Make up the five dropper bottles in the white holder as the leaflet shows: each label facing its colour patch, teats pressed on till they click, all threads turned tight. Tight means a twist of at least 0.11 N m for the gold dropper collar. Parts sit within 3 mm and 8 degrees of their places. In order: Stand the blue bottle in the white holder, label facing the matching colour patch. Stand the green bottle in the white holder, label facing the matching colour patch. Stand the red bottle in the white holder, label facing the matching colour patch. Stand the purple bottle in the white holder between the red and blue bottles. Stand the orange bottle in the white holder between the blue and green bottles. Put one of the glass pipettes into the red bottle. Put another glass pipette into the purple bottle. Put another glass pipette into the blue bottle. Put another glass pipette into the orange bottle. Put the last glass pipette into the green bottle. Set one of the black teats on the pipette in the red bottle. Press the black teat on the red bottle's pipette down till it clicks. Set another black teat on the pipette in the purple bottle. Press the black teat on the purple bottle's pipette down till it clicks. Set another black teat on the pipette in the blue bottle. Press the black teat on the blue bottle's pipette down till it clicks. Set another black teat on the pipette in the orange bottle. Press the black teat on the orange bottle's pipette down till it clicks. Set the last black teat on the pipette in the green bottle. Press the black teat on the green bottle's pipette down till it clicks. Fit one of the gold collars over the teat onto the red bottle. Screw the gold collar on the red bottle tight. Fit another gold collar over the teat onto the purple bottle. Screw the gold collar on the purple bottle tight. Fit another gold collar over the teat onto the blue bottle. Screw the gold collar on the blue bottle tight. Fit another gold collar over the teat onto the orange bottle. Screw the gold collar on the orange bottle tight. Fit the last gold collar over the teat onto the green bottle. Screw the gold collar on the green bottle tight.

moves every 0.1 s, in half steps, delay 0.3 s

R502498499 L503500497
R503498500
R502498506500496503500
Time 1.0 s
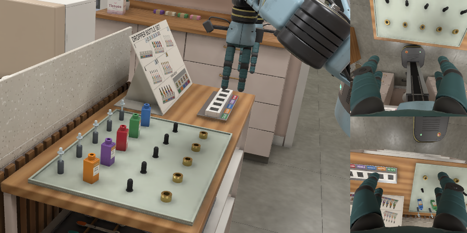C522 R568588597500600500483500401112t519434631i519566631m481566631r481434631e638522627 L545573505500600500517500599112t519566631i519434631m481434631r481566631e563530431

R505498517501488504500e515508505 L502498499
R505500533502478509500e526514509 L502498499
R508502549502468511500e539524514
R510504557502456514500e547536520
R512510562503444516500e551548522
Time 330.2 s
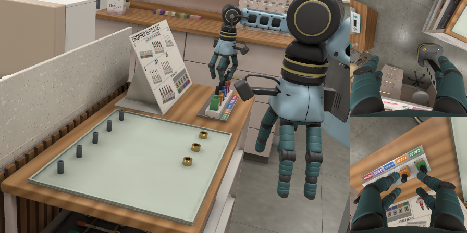C522 R554611634500600501440501420032t519476631i519524631m481524631r481476631e630560626 L550573395500600500493500600112t519566631i519434631m481434631r481566631e615551374

R467504372499364498500e435500511
R467508372497364500500
R470512372497364500500
R470516372497364500500
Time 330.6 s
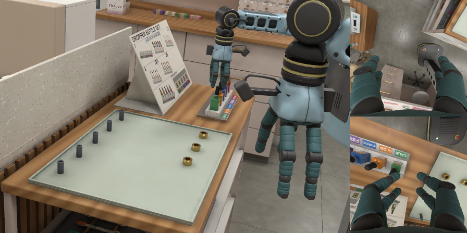C522 R548611611500600501521501402032t519476631i519524631m481524631r481476631e621560628 L550573395500600500493500600112t519566631i519434631m481434631r481566631e615551374

R470522372498364501500
R469526370498364501500
R469530370497364500500
R467532372497364500500
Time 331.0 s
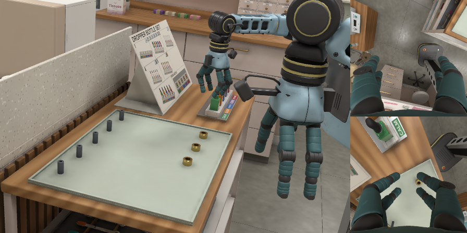C522 R542613591500600501582500443032t519476631i519524631m481524631r481476631e607559628 L550573395500600500493500600112t519566631i519434631m481434631r481566631e615551374

R469534373497364500500e378508461
R469534370498364501500e376504449
R469534373498364501500
R469532373498364501500
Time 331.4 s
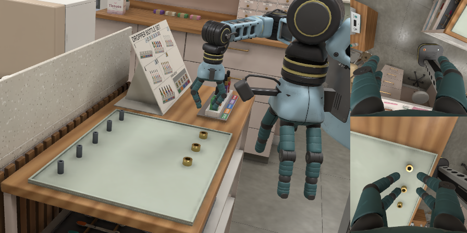C522 R537618571501600501599499515032t519476631i519524631m481524631r481476631e587561624 L550573395500600500493500600112t519566631i519434631m481434631r481566631e615551374

R469532373498364501500
R470532375498364501500
R471536382497368503500
R477548401497392503500
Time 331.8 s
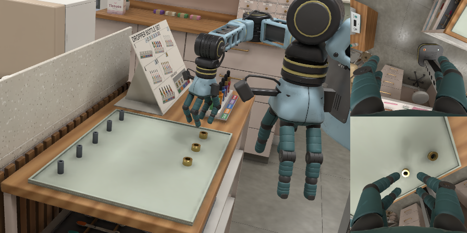C522 R532623553501600501568499573032t519476631i519524631m481524631r481476631e572561617 L550573395500600500493500600112t519566631i519434631m481434631r481566631e615552374

R484558427497422503500
R490546455498454501500
R496528480
hold
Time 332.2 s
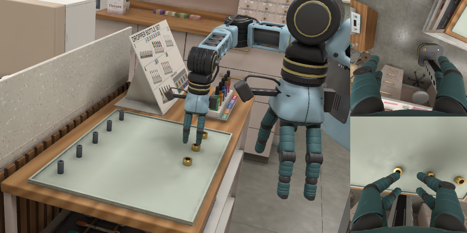C522 R527629534501600501504499600032t519476631i519524631m481524631r481476631e557564603 L550573395500600500493500600112t519566631i519434631m481434631r481566631e615552374

hold
R503502500498500501500
hold
R501516502
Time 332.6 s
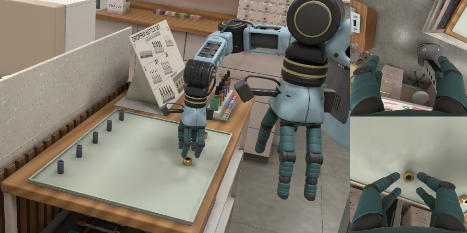C522 R525635528500600501484499599032t519476631i519524631m481524631r481476631e554567598 L550573395500600500493500600112t519566631i519434631m481434631r481566631e615552374

R503544503
R503554503
R503542503
hold
